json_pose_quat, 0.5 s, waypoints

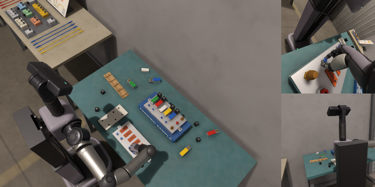R 313 -340 894, -1 1 -100, -35 93 1, 3, tips 14 28 104, 14 51 105, 5 38 53, -8 37 46. Base. Camera 65 -663 2323, 33 39 -86, 81 -59 4
{"arm": {"position": [0.313, -0.340, 0.894], "rotation": [0.005, 0.180, -0.984, -0.005], "gripper": 0.003, "thumb": [0.014, 0.028, 0.104], "index": [0.014, 0.051, 0.105], "middle": [0.005, 0.038, 0.053], "ring": [-0.008, 0.037, 0.046]}, "base": [0.000, 0.000, 0.000]}

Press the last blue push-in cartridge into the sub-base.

{"arm": {"position": [0.313, -0.340, 0.895], "rotation": [0.005, 0.181, -0.984, -0.005], "gripper": 0.010, "thumb": [0.014, 0.023, 0.104], "index": [0.013, 0.055, 0.106], "middle": [0.005, 0.037, 0.054], "ring": [-0.008, 0.036, 0.047]}}
